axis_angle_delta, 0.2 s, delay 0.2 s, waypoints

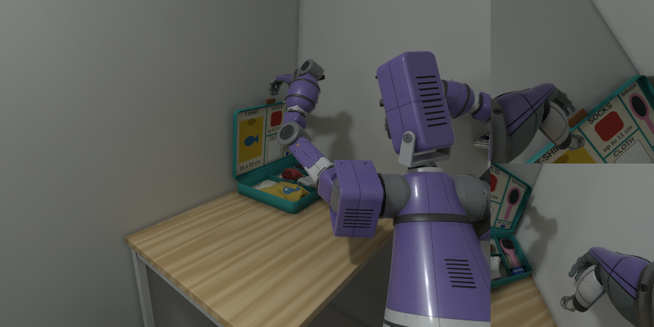R 524 -33 293, 25 -3 -97, 96 -10 25, 41, tips 15 19 124, 21 75 126, 4 75 125, -13 76 122. L 690 392 408, 37 36 -86, -63 -58 -52, 50, tips 15 -14 125, 21 -79 126, 4 -79 126, -13 -79 122. Base. Camera -707 374 581, 94 12 -33, 12 -99 -2

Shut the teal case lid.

right position: 0.0 0.0 0.0; gripper: 4.2; thumb: 0.0 0.0 0.0; index: 0.0 0.0 0.0; middle: 0.0 0.0 0.0; ring: 0.0 0.0 0.0
left position: 0.7 1.0 0.8; rotation: 0.25 -0.37 0.89 2.2; gripper: 5.0; thumb: 0.0 0.0 0.0; index: 0.0 0.1 0.0; middle: 0.0 0.0 0.0; ring: 0.0 0.0 0.0
base: 0.0 0.0 0.0
